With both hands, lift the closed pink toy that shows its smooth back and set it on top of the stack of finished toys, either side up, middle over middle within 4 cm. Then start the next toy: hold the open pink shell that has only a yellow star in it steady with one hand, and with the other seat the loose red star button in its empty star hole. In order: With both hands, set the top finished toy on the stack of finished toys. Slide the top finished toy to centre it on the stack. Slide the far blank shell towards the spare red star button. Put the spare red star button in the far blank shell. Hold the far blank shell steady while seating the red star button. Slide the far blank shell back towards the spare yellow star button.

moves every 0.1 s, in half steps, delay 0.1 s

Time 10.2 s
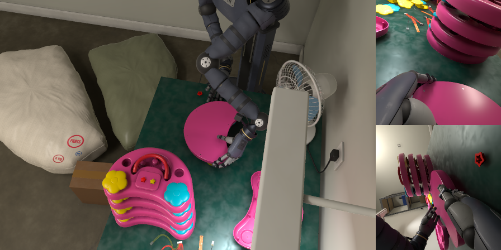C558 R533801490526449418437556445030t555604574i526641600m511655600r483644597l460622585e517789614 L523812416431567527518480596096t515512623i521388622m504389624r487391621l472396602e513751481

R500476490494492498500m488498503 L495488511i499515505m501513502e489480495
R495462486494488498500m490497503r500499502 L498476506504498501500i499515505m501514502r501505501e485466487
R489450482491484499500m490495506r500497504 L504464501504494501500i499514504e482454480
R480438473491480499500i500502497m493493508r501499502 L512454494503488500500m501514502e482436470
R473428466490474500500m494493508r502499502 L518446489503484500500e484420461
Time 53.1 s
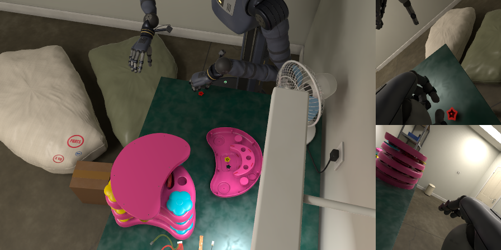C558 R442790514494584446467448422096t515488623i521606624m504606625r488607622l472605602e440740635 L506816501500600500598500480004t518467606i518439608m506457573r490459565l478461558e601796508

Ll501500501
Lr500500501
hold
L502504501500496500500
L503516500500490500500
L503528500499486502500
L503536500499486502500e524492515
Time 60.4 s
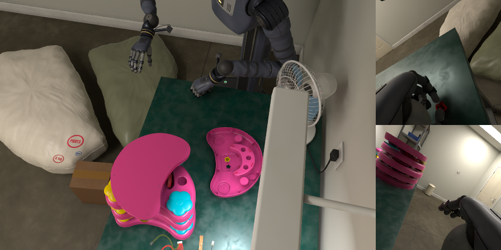C558 R442790514494584446467448422096t515488623i521606624m504606625r488607622l472605602e440740635 L507826501500600500600500506004t518467606i519439608m506456574r490460566l478461559e608793513

hold
hold
Lt499500501
L500502500
Lt499501501
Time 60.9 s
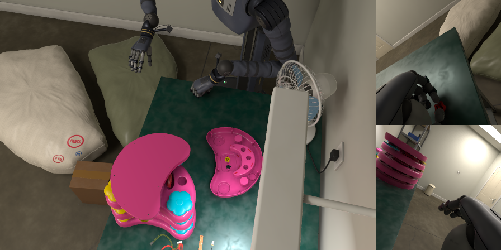C558 R442790514494584446467448422096t515488623i521606624m504606625r488607622l472605602e440740635 L507826501500600500600500506004t518466606i519439608m506456574r490460566l478461559e608793513

hold
Lt500501501
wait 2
Lt500496500i500505500
hold
Li499499500
Lt500501499i500501499
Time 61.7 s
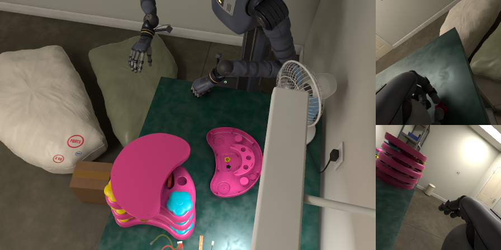C558 R442790514494584446467448422096t515488623i521606624m504606625r488607622l472605602e440740635 L507826501500600500600500506001t517464606i518441608m506456574r490460566l478461559e608793513

Lt501499498i501504498m500500499r500500499l501500499
Lt501499499i501506498m500500497r500500497l501500497
L500502500t501497499i501505498
Lt500495499i501505498m500500497r500500497l501500498
L500504500t500494498i501505497m500500497r500500497l501500498
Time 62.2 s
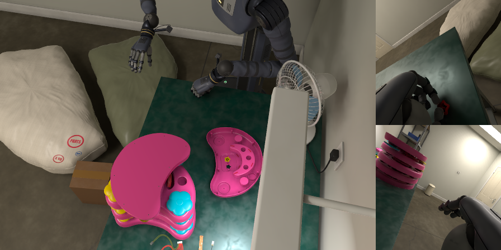C558 R442790514494584446467448422096t515488623i521606624m504606625r488607622l472605602e440740635 L507827501500600500600500506000t518465605i519443608m506456571r490460563l479460557e608793513

Li501506497m500500497l500500498
Lt501495498m500500497r500500497l500500498
L500502500m500500497l500500498
Lm500500497r500499497l500499498
hold
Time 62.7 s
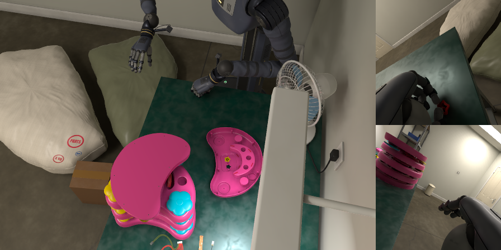C558 R442790514494584446467448422096t515488623i521606624m504606625r488607622l472605602e440740635 L507827501500600500600500506000t517464605i519443608m506456566r490460559l479460553e608793513

L500504500m500500497l500499498
hold
Lm500499498r500499499l500499499
L500502500
hold
Lr500498499
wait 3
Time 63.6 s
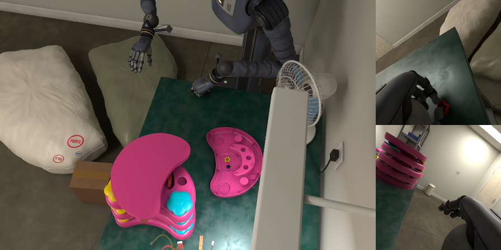C558 R442790514494584446467448422096t515488623i521606624m504606625r488607622l472605602e440740635 L507827501500600500600500506000t517464605i519443608m506455562r490457556l478458551e608793513

L500504500
hold
hold
hold
L500500500
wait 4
Lt500498499i500503499
Lt500501500i500499500
Lt500502500i500498500
Lt500502500
Li500498500
hold
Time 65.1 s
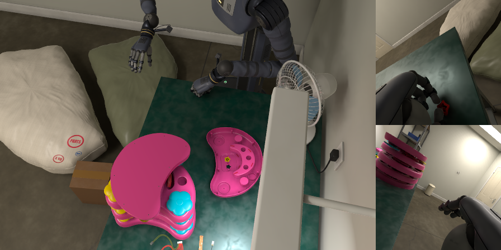C558 R442790514494584446467448422096t515488623i521606624m504606625r488607622l472605602e440740635 L507827501500600500600500506002t517466605i518441608m506455562r490457556l478458551e608793513

hold
Lt500501501
L500498500
L500488500t500502501
L500476500i500499500m500500501
L500462500t500499500m500501505r500501502l500501501
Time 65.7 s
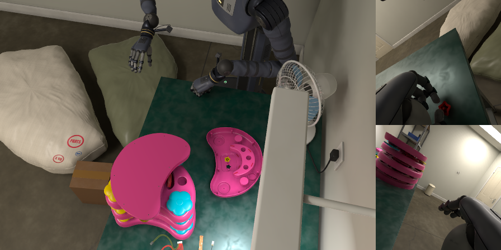C558 R442790514494584446467448422096t515488623i521606624m504606625r488607622l472605602e440740635 L507825501500600500600500506004t517467606i519440608m506455562r490457556l478458551e608794513

L500454500t500499500m500501506r500502506l501502505
L502462501m500500506r500502505l500501504
L500474500m500500506r500503504l501502503
L500486500m500501505r500502503l501501504
Lr500500502
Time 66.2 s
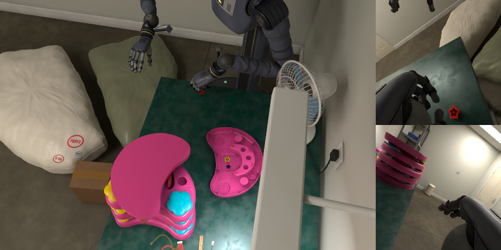C558 R442790514494584446467448422096t515488623i521606624m504606625r488607622l472605602e440740635 L507816501500600500600500506004t517466606i518439608m506456572r490461562l479461556e605795512

Lm500500502r500500502
Lr500500502l500500501
Lr500500502l500500501
hold
Lr500499501
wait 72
L503512502500492500500
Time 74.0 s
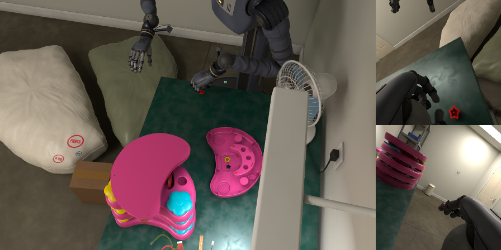C558 R442790514494584446467448422096t515488623i521606624m504606625r488607622l472605602e440740635 L507816501500600500600500506004t517466606i519439608m506456574r491460566l479461559e605795512

L505526506500484500500e519492521
L506534509499480502500e525490516
L507536507499480502500e522490521
L505532506500486500500e515492516
L504526505500492500500e510494503
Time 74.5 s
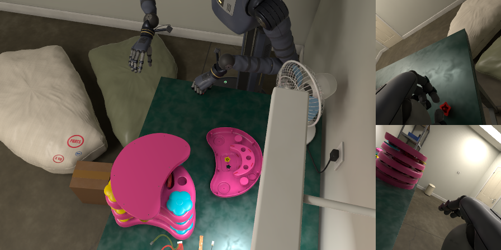C558 R442790514494584446467448422096t515488623i521606624m504606625r488607622l472605602e440740635 L509823503500600500598500521004t517466606i519439608m506456574r491460566l479461559e609793516

L502516501
L500508500
hold
L500500500
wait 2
L500502497
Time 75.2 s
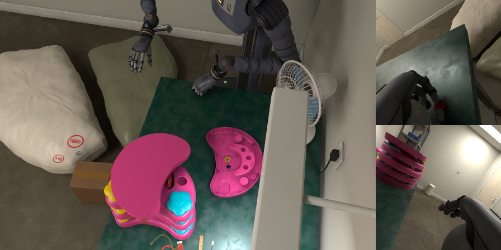C558 R442790514494584446467448422096t515488623i521606624m504606625r488607622l472605602e440740635 L509826503500600500597500523004t517466606i519439608m506456574r491460566l479461559e611792516

hold
L500502497
Li499500500
hold
Li499499501
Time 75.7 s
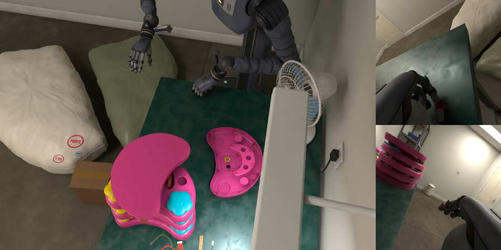C558 R442790514494584446467448422096t515488623i521606624m504606625r488607622l472605602e440740635 L509826503500600500597500523003t517466606i518440607m506456574r491460566l479461559e611792516

Lt501500500
hold
hold
hold
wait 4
Li499499502
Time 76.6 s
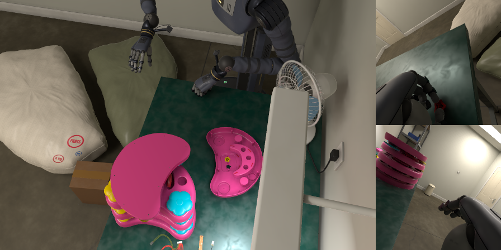C558 R442790514494584446467448422096t515488623i521606624m504606625r488607622l472605602e440740635 L509826503500600500597501523003t518466606i518440607m506456574r491460566l479461559e611792516

hold
hold
hold
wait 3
Li499498501
hold
